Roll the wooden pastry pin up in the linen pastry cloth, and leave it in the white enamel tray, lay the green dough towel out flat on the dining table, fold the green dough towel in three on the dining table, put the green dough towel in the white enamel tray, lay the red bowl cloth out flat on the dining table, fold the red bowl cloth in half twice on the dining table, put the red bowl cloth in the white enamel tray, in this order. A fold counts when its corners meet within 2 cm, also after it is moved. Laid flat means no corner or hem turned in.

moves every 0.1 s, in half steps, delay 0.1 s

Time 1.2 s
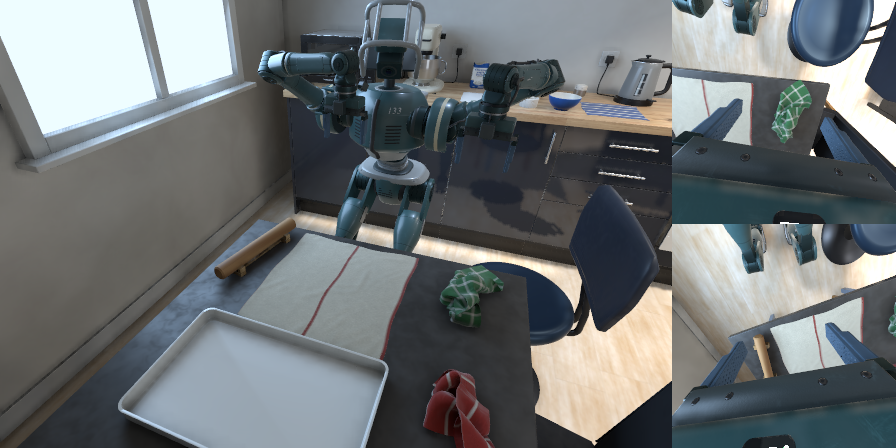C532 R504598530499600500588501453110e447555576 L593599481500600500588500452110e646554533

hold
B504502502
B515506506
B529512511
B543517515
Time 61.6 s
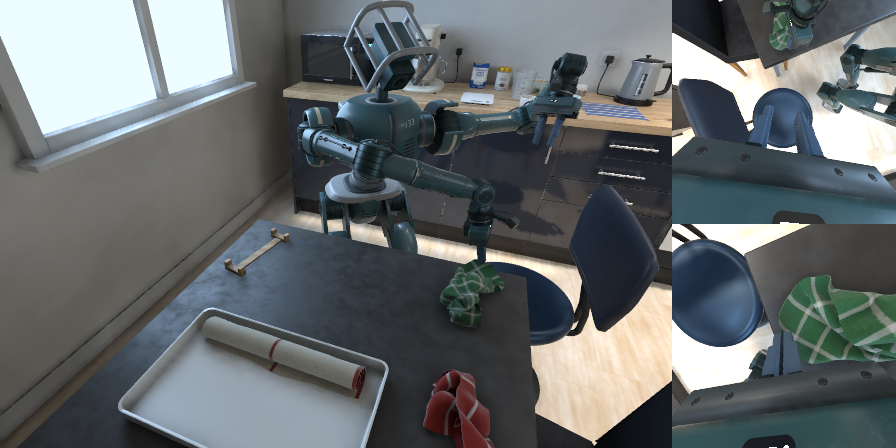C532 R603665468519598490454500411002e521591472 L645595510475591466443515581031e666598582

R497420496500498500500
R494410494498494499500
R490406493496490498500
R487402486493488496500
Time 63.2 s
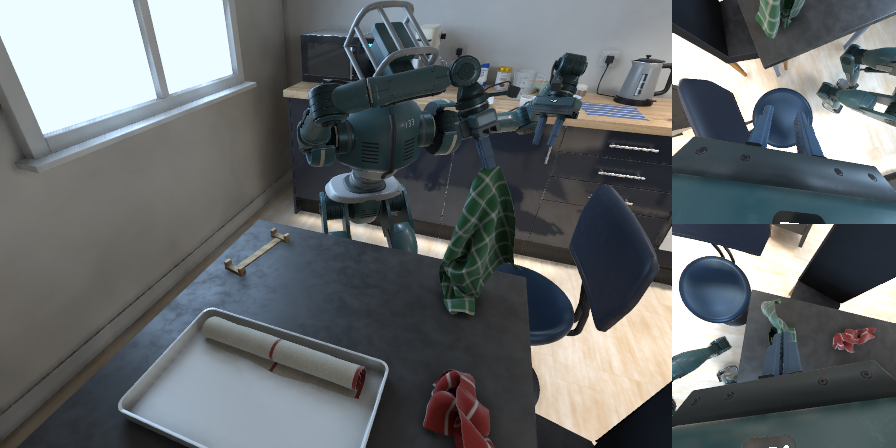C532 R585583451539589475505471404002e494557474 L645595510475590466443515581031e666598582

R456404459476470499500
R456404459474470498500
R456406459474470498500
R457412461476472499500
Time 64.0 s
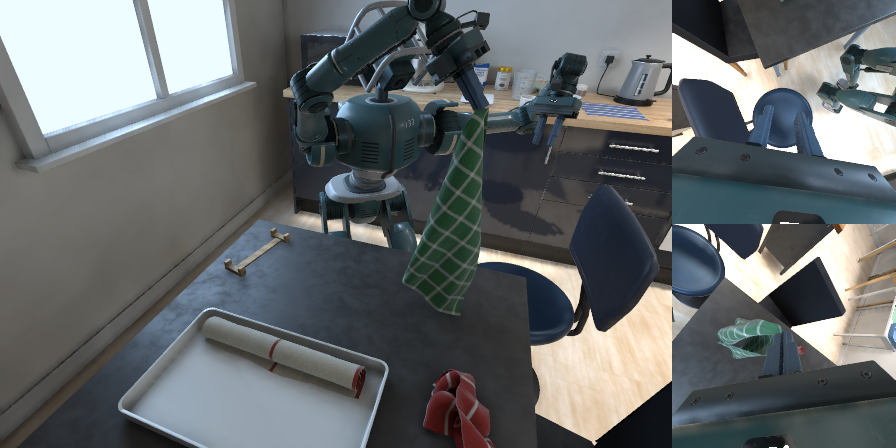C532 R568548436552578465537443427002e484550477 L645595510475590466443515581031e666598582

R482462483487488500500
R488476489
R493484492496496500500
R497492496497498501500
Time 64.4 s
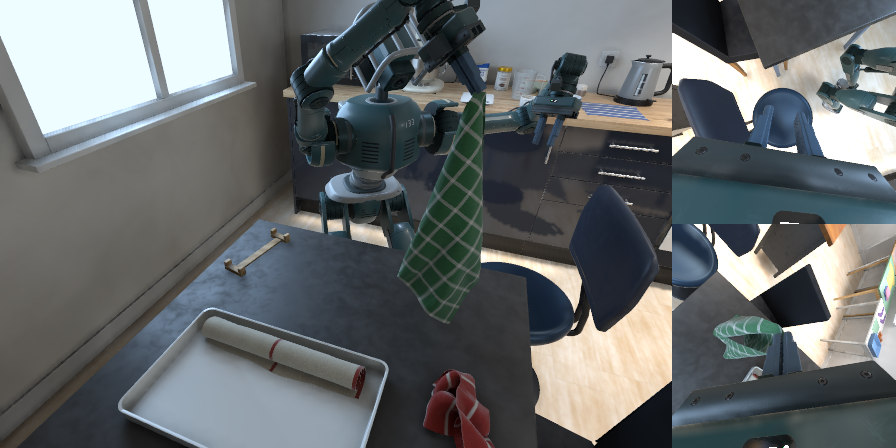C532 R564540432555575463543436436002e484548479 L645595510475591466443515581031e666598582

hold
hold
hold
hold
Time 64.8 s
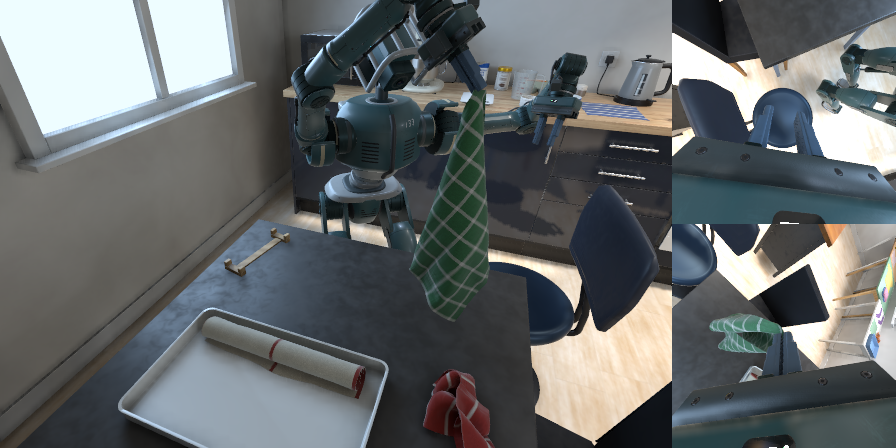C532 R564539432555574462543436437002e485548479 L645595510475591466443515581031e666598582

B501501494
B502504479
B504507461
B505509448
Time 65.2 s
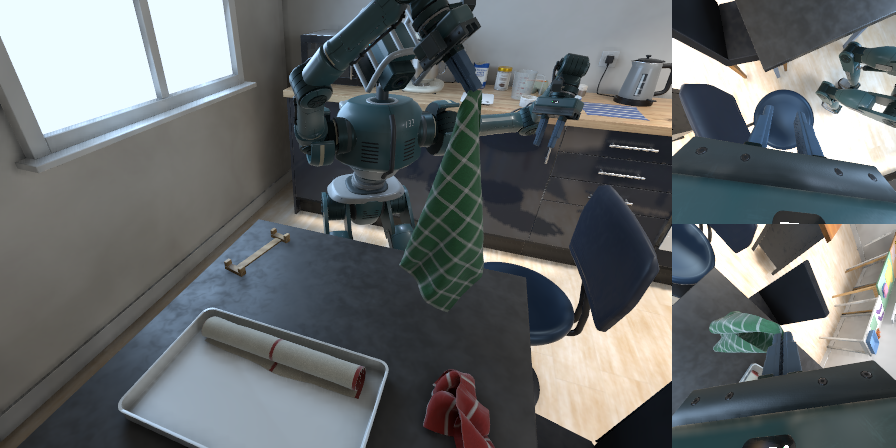C532 R560539431553574460541436435002e483548480 L644595506474590467446515583031e667598579

B505509445
B505508451
B503505468
B501502487
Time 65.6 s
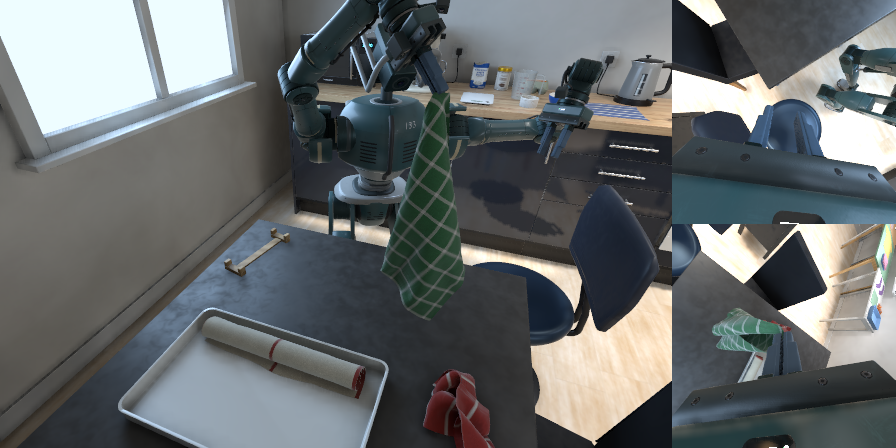C532 R544539427547574453531436430002e475548487 L639595488469591471459515590031e672598557

B500501498
B500500499
B501501496
B501501494
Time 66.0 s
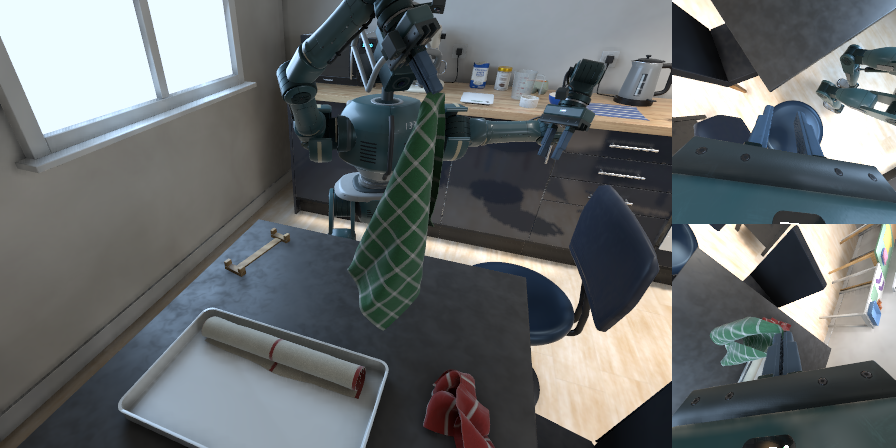C532 R543539427546575452530436429002e474548489 L638595487468590471460515590031e673598553

B501501492
B501501490
B501502489
B501503488
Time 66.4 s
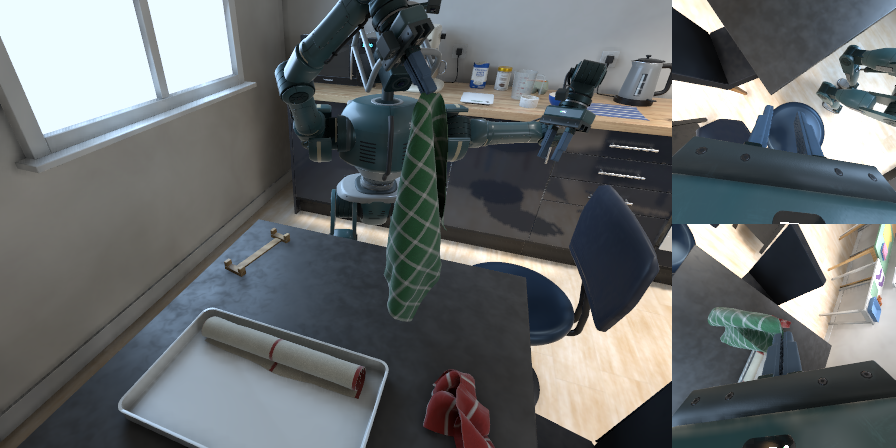C532 R540539426545574451528436429002e473548490 L637595484468591472462515591031e673598550

B501503486
B501503485
B501502484
B502503483
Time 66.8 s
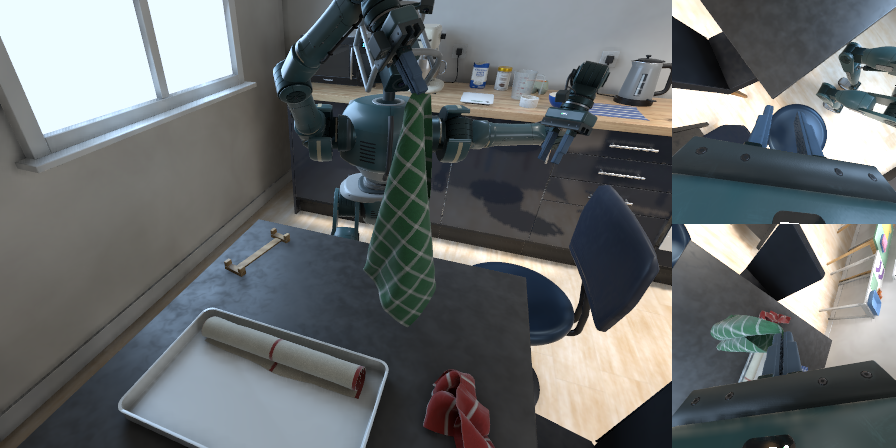C532 R535539426543574449525436428002e472548492 L635595480467591474466515593031e674598544

B502503482
B502503482
B501503482
B501503482
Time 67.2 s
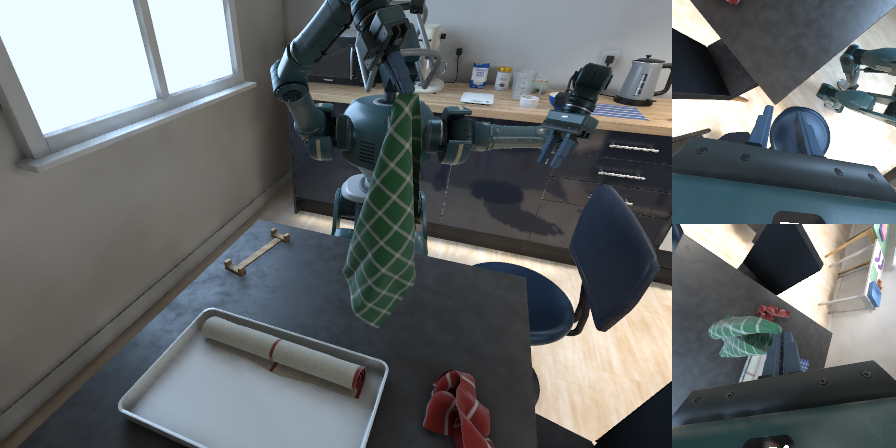C532 R530539425540574447521436426002e469548494 L632595474465591475471515594031e674598537

B502503482
B502503482
B502503483
B501503483
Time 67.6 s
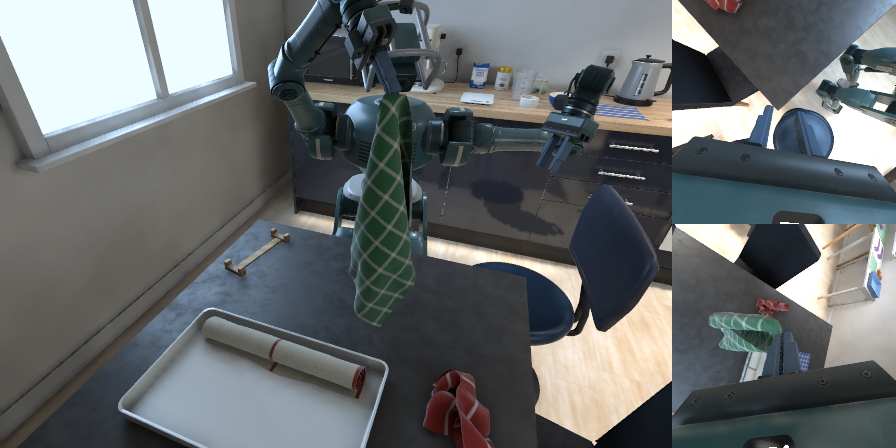C532 R524539425538574445518436425002e467548498 L629595469464591477475515596031e674598529

B501503484
B501503484
B502503485
B502502487
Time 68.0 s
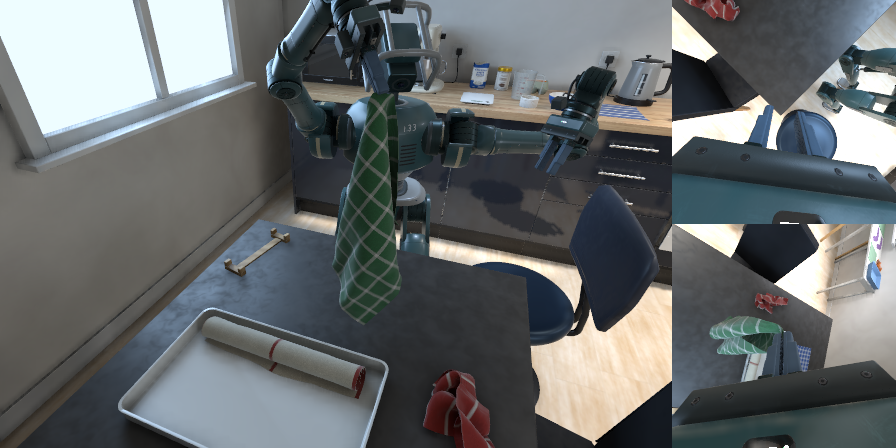C532 R519539425535574443514436425002e466548501 L625595464463591479480515597031e673598522

B501502488
B501502490
B501502491
B501501493
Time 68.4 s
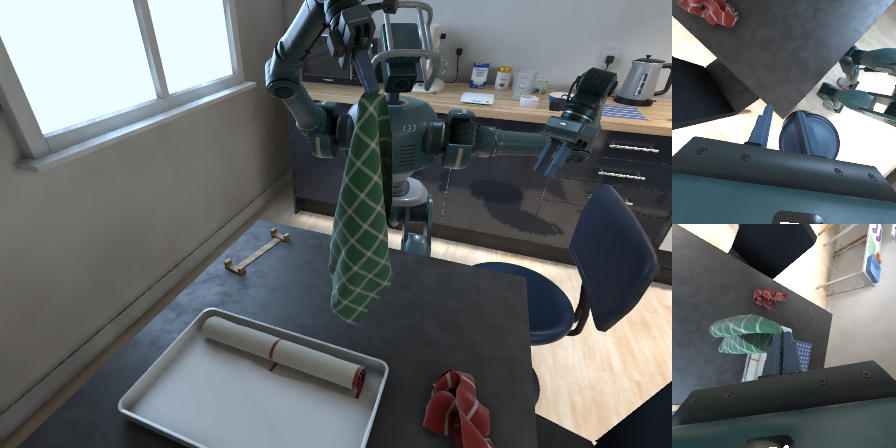C532 R515539426533574442511436424002e464548503 L623595461462591480484515598031e673598517

B500501494
B500501496
B500500498
hold
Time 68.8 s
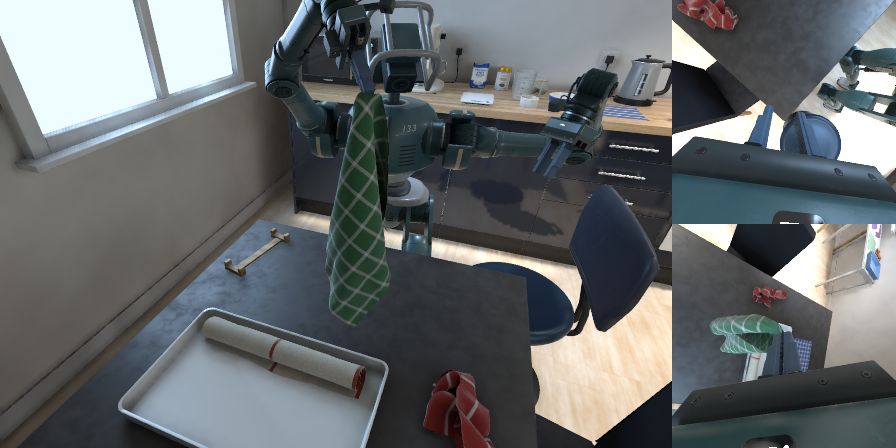C532 R513539426532574441510436424002e464548504 L621595459462591481485515598031e672598514

B500500499
B500501498
B500501498
B501500497
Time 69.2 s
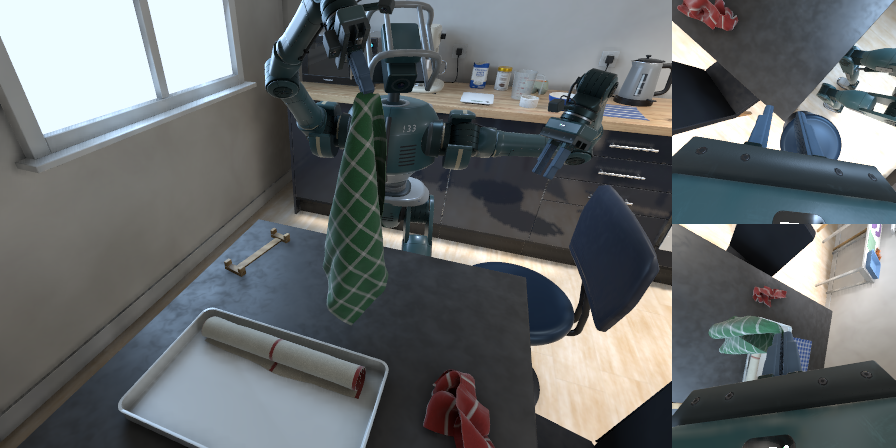C532 R513539426532574441510436424002e464548504 L621595459462591481485515598031e672598513

B501500496
B500501495
B500501495
B500501494
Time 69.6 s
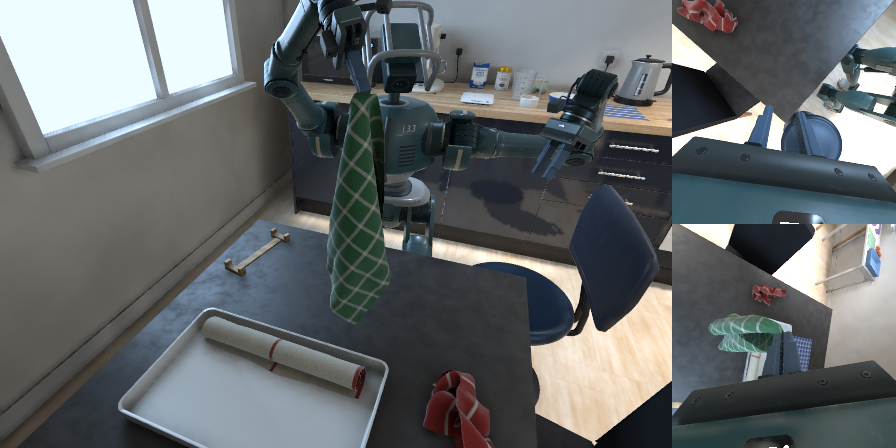C532 R512539426531574441509436424002e463548505 L620595458462591481487515598031e672598512

B501501494
B501501493
B501501493
B501502492
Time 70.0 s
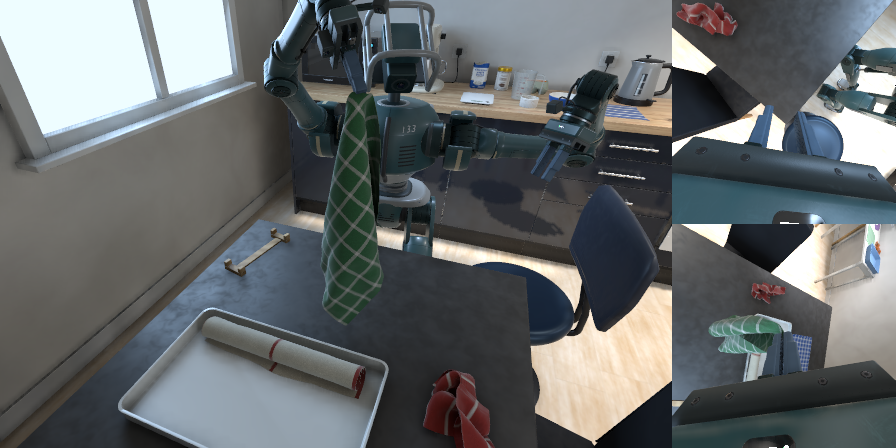C532 R510539426530574440508436424002e463548506 L619595456461590482488515598031e672598509

B501502492
B501502491
B500501491
B500501491
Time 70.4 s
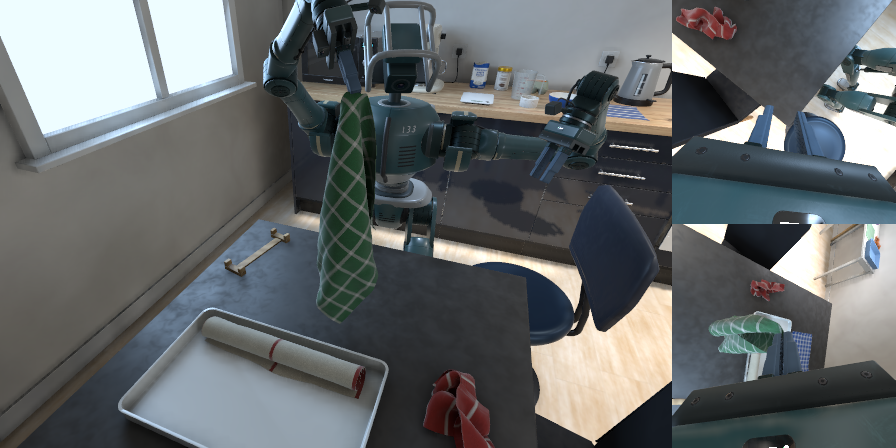C532 R507539427529574440506436424002e462548507 L617595453461591483491515598031e671598506

B501501491
B501502491
B501502491
B501502491
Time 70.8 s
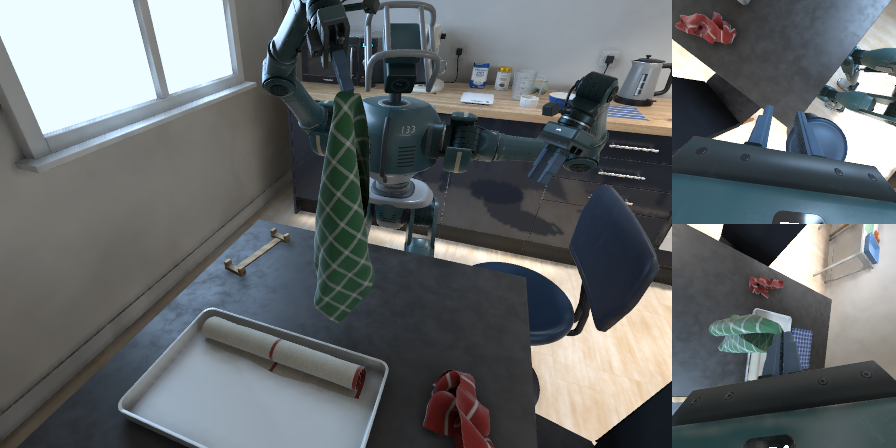C532 R504539427527574439504436423002e461548509 L614595451461591484493515599031e670598502

B501501491
B500499505
B499497519
B499497522
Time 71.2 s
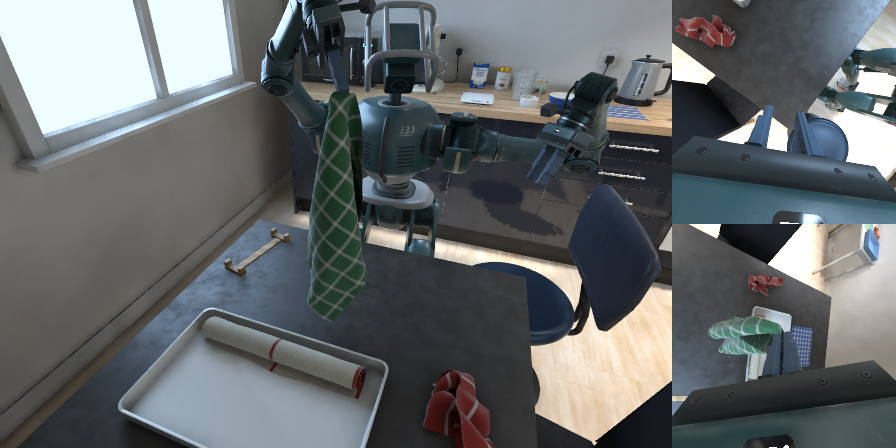C532 R502539427526574439503436423002e461548510 L613595450461591485495515599031e669598500

hold
hold
hold
hold
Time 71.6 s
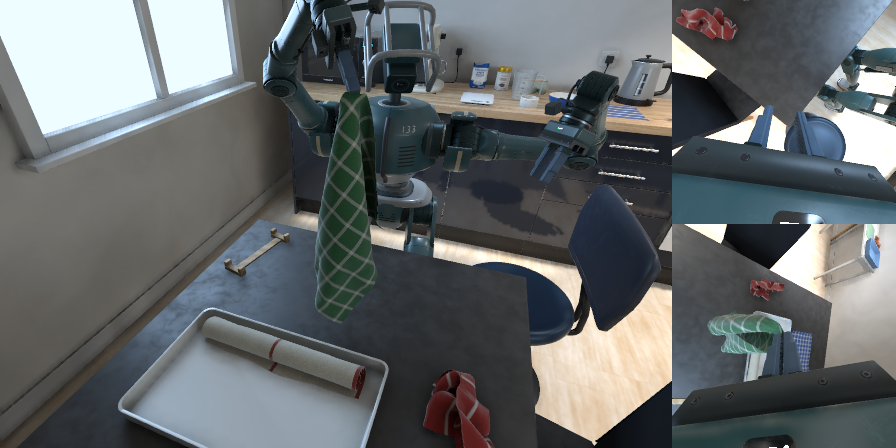C532 R507539426529574440506436423002e462548507 L617595453461590483491515598031e671598505

hold
hold
hold
hold
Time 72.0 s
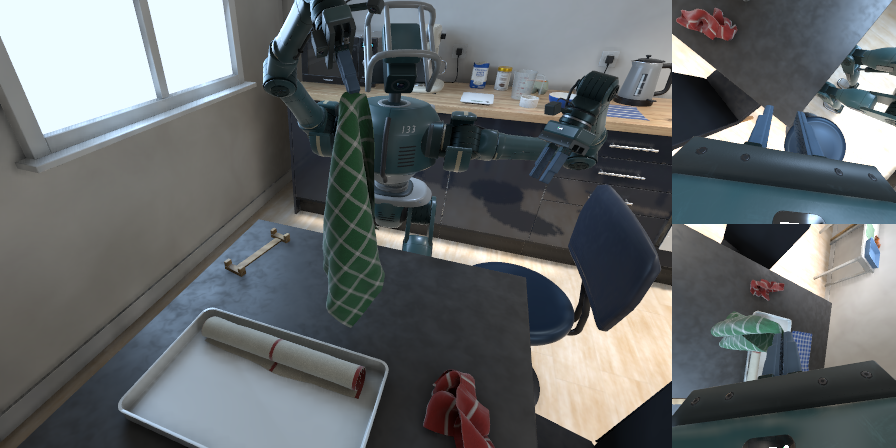C532 R507539426529574440506436424002e462548507 L617595453461591483491515598031e671598505

hold
hold
hold
hold
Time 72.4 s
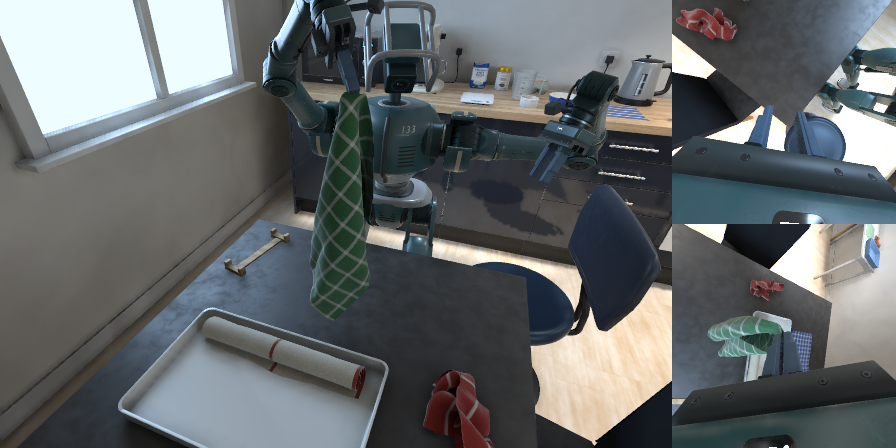C532 R507539426529574440506436424002e462548507 L617595453461591483491515598031e671598505

hold
hold
hold
B500500502
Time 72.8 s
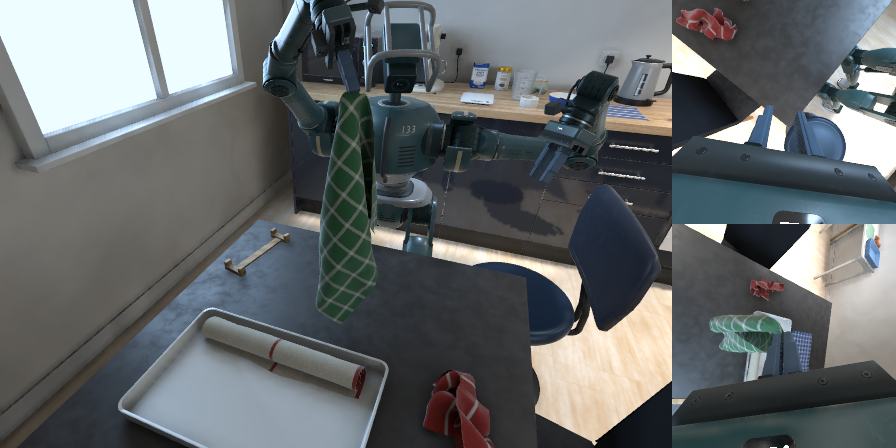C532 R507539426529574440506436424002e462548507 L617595453461591483491515598031e671598505

B499499506
B499498509
B499498509
B500500499
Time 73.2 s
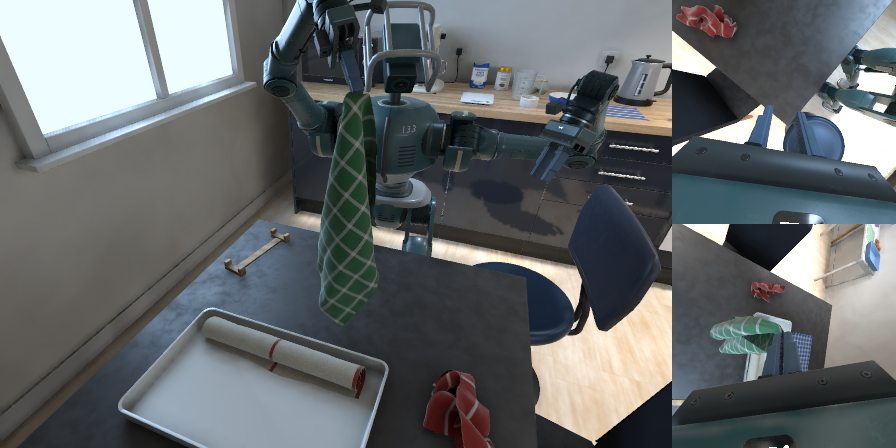C532 R509539426530574440507436424002e462548506 L618595455461590482489515598031e671598507

hold
R500502500 L493502496501500503500
R500504500 L485506494499500506500
R500506500 L471510491501500512500
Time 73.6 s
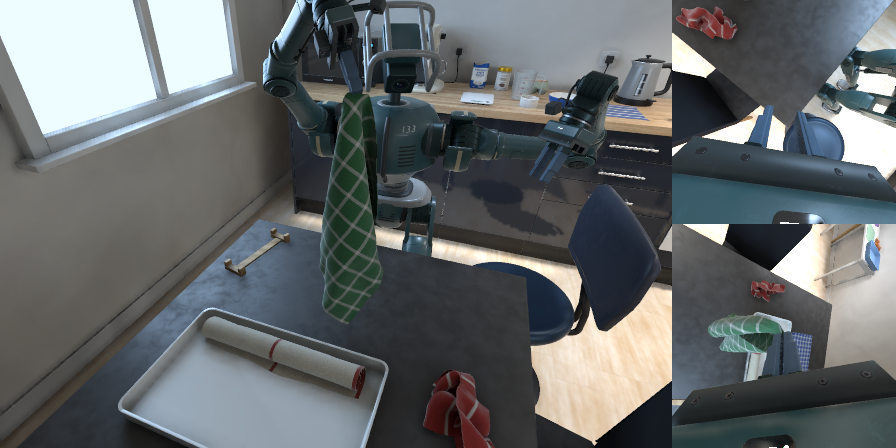C532 R508539426529574440507436424002e462548506 L617596454460590483489514598031e671598507

R500510500 L456514485500500516500
R500516500 L436520480501500523500
R502520501 L425526476500500530500
R502522501 L414530470499500536500
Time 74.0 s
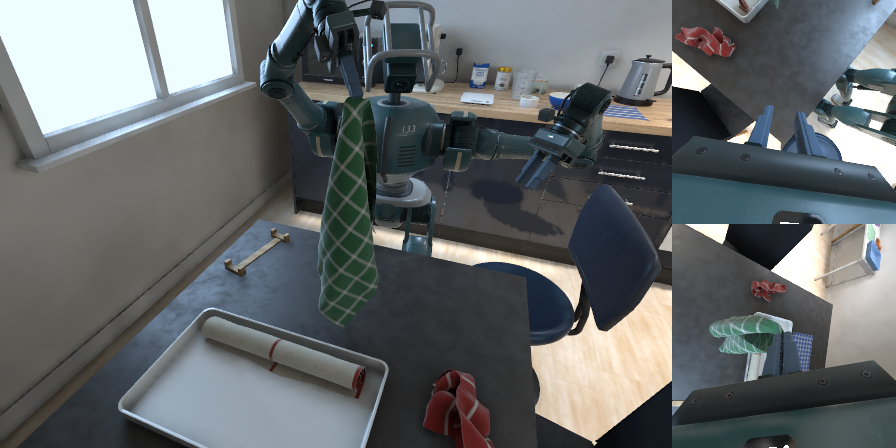C532 R508542426529574440507436424002e460549506 L606599451448584483488512598031e671599507

R502522501 L406530468500500538500
R502524501 L400532467500500538500
R500524500 L400532467500500538500
R502524501 L400532467500500538500
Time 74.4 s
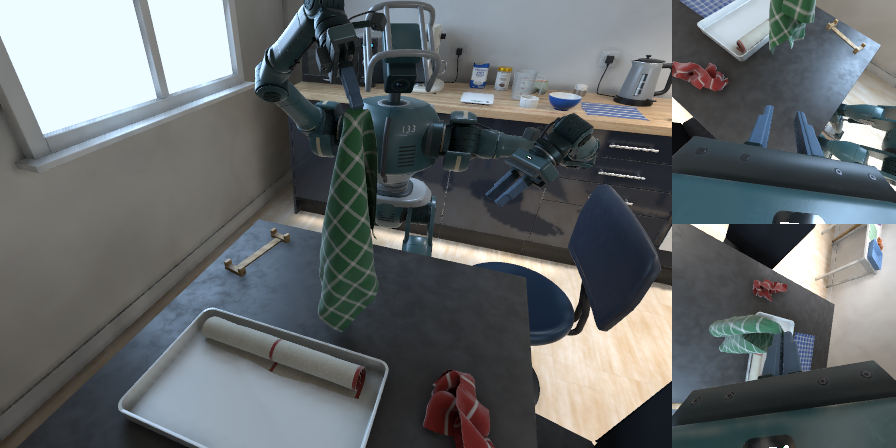C532 R509546427529574440507436424002e457551506 L586606444428568484485508599031e671599506

R502522501 L402532466500500538500
R500520500 L408530469501500537500
R500520500 L416528471500500534500
R502518501500498500500 L431524477499500527500
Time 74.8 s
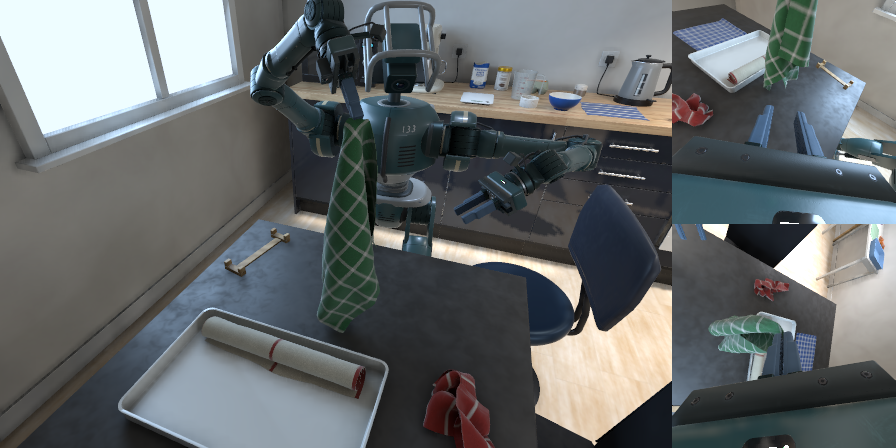C532 R509551427529574440507436424002e453554506 L567612438413547484484503599031e669597499

R502514501 L447518481499500522500
R500508500 L464512487500500516500e485494476
R500504500 L477508492500500509500
hold
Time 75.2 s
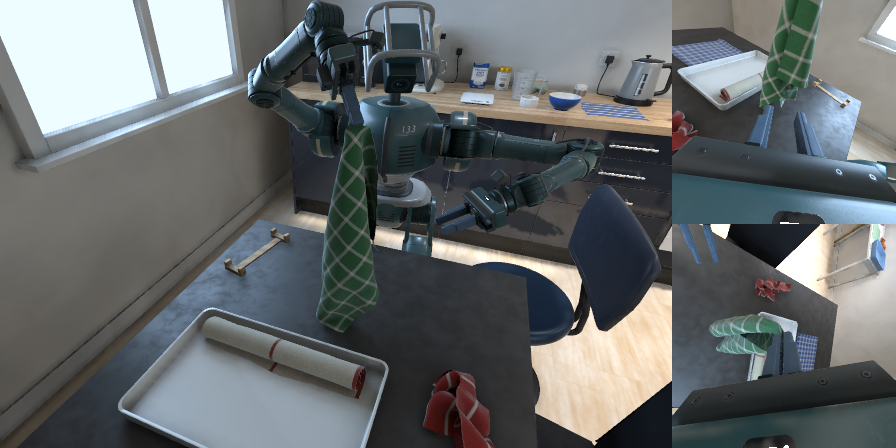C532 R509554427530574440507436424002e452555506 L557616435407534485484500599031e665597492

L496502498
hold
hold
hold
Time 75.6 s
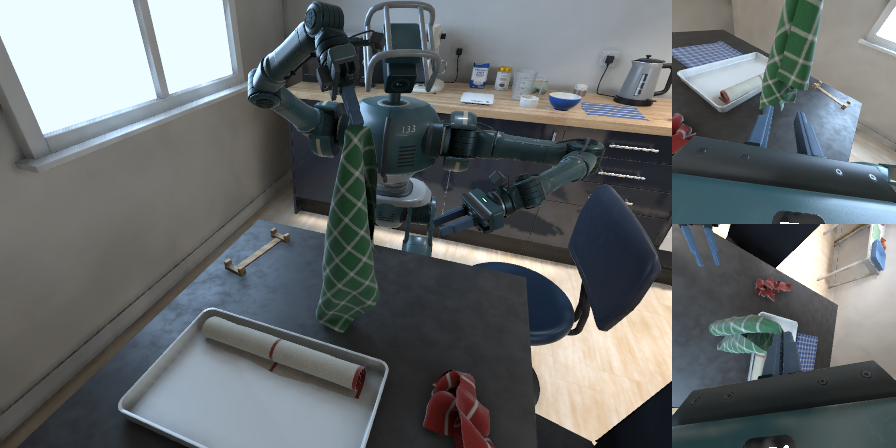C532 R509554427530574440507436424002e452555506 L556616434407533485484500599031e664596491

hold
hold
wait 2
L496508500
L487520500499500502500
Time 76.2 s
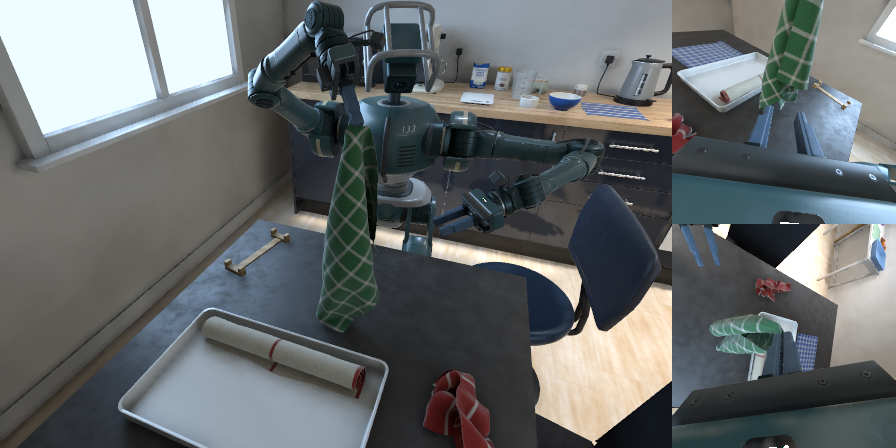C532 R509554427530574440507436424002e452555506 L556616434407533485484500599031e664596491

L474540498500502504500
L463556496500502504500
L456568497500502504500
L452574497499504506500
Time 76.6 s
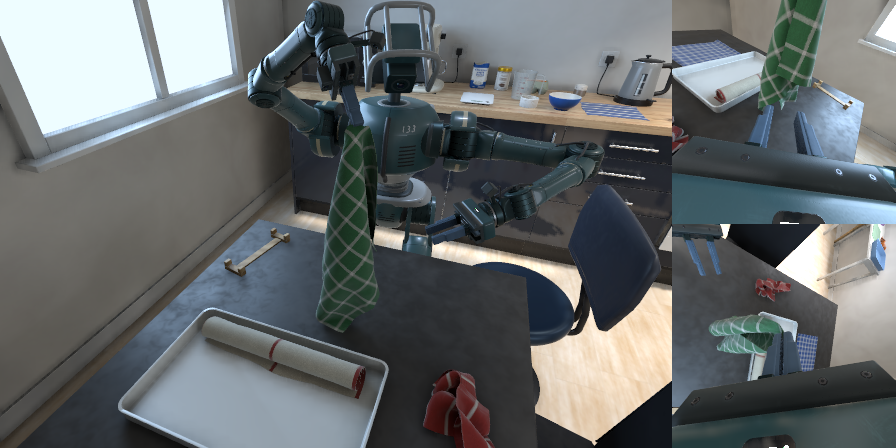C532 R509554427530574440507436424002e452555506 L551623434406531485485500599031e662598487

L452576497499504506500
L453576495499502506500
L454570496500502504500
L459564496500502504500
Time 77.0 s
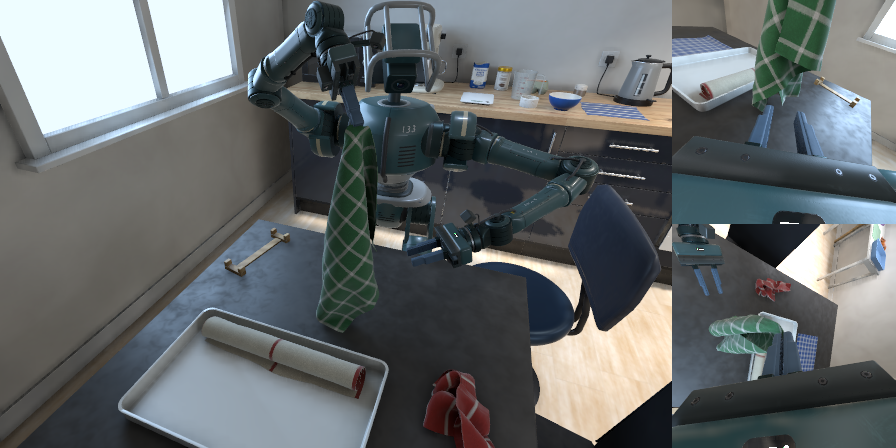C532 R509554427530574440507436424002e452555506 L541639433404527487487500599031e655606478

L470546497
L482530500499500502500
L491512500
L497504501
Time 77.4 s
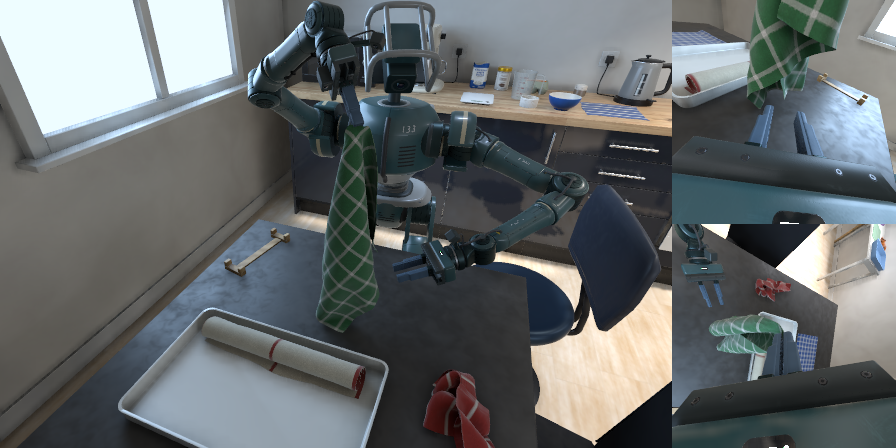C532 R509554427530574440507436424002e452555506 L534649433404524488488500599031e650614474

hold
hold
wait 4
L492498498500504500497
L480498496499506497500
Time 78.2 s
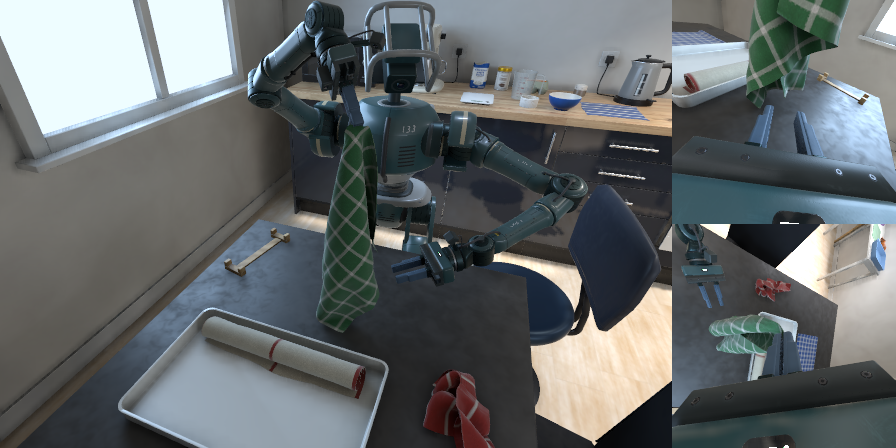C532 R509554427530574440507436424002e452555506 L534650433404524488488500599031e650615474

L461498493500510496500
L450498492500512496500e453482457
L446502494e453490461
L450506496501504498500e460502472
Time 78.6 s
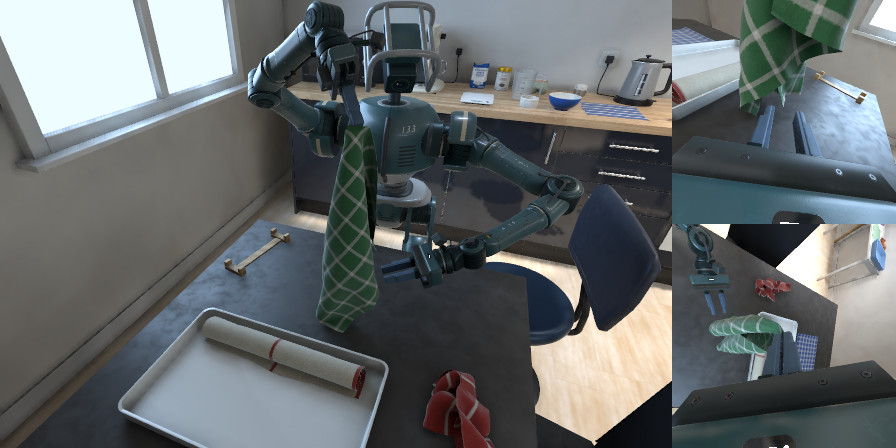C532 R509554427530574440507436424002e452555506 L525649431404527496496500600028e643613468

L456512497501502498500e464512479
L461512497e466506479
L462510498e470508484
L466508500e473510488
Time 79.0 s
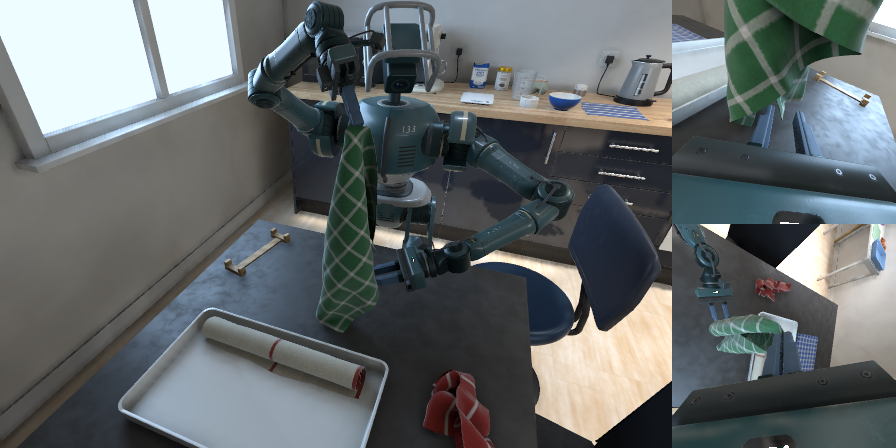C532 R509554427530574440507436424002e452555506 L516651431404528497497500600028e635614463

L475508500e480508491
L485504499e488502493
L494502499
hold
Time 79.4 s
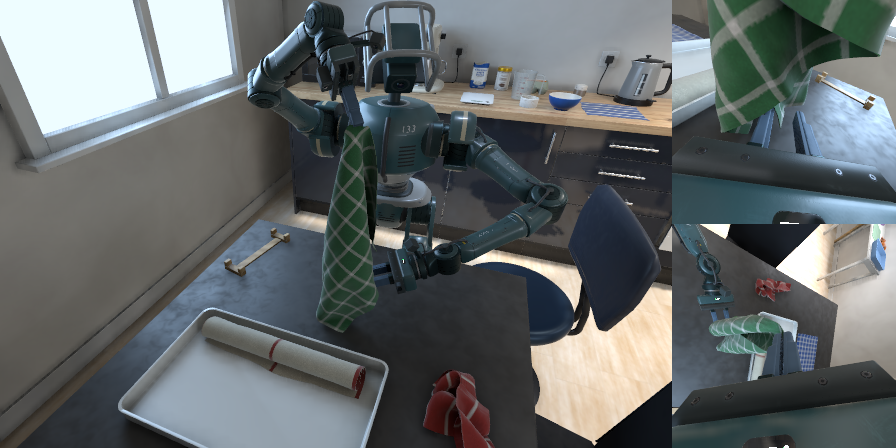C532 R509554427530574440507436424002e452555506 L512653431404528497497500600028e631615461

hold
hold
hold
hold
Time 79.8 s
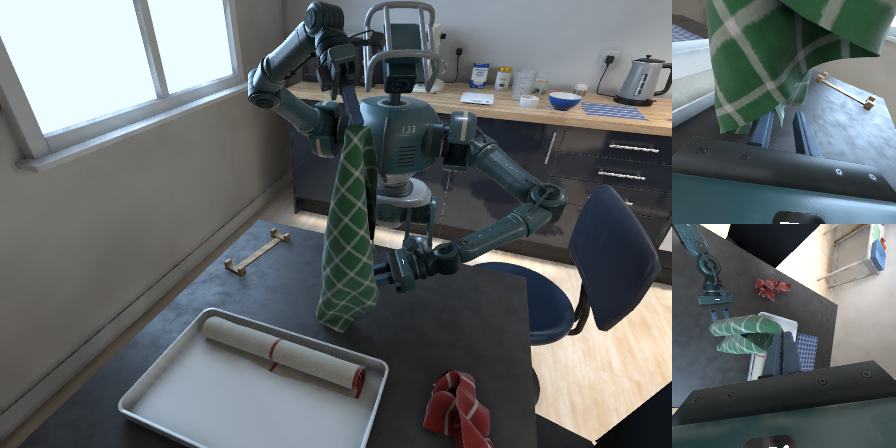C532 R509554427530574440507436424002e452555506 L512653431404528497497500600028e631615460

hold
hold
hold
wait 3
L498500499500500500473
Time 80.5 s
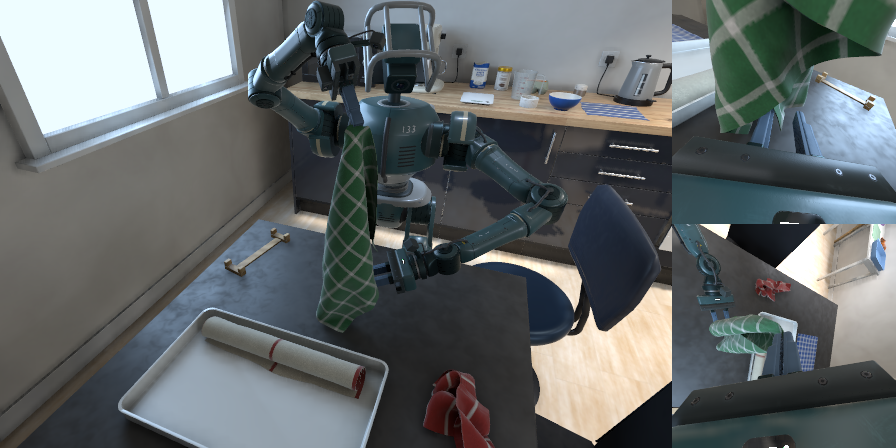C532 R509554427530574440507436424002e452555506 L512653431404528497497500600028e631615460

hold
L498498499
L498498499
L498498499
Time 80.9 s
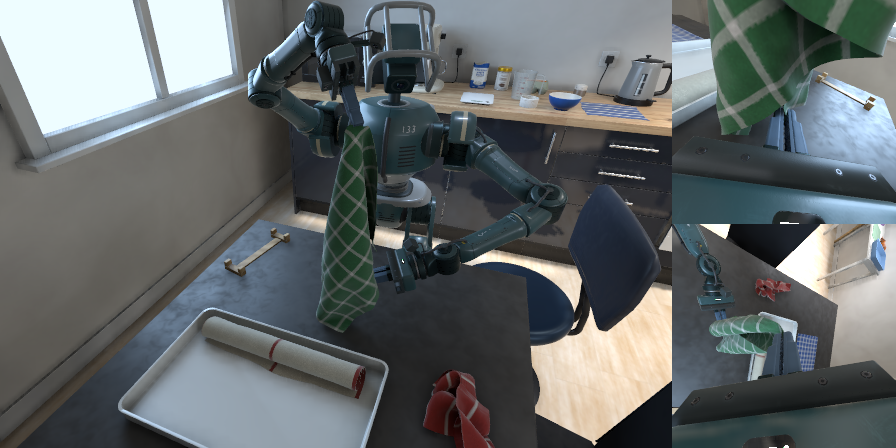C532 R509554427530574440507436424002e452555506 L511653430404528497497500600005e630615460

L498498499
L498498499
hold
hold
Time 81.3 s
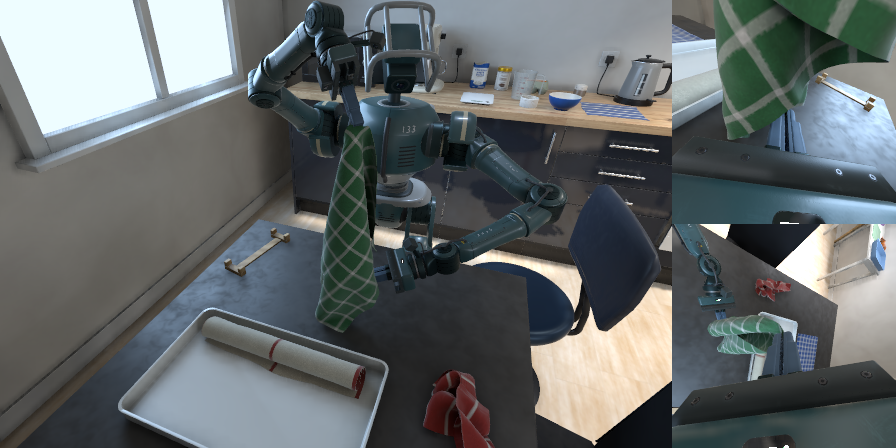C532 R509554427530574440507436424002e452555506 L511652430404528497497500600002e630615460

hold
hold
R498500504502504496500 L504500502
R494500508504508493500 L508496502499500497500
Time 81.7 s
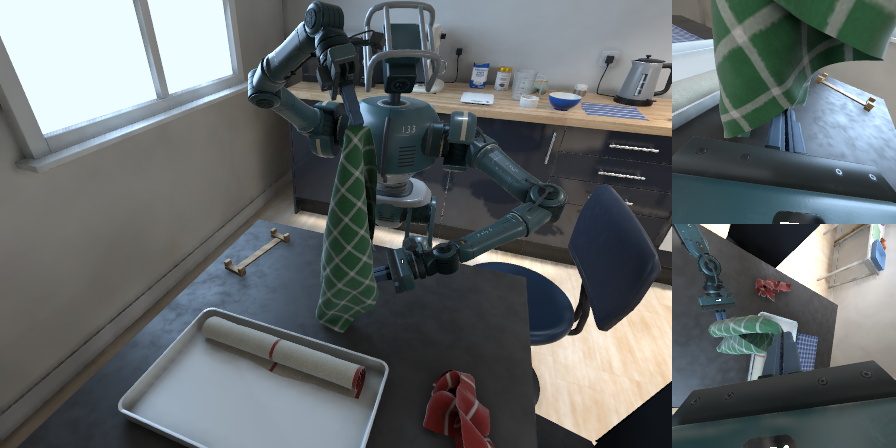C532 R509554427530574440507436424002e452555506 L511652430404528497497500600002e630615460

R487502516508514489500 L515492506498502495500
R483502523514520482500 L520488509499504493500
R476504533519528476500 L528486511499504488500
R472504540524534472500 L537482511499504486500
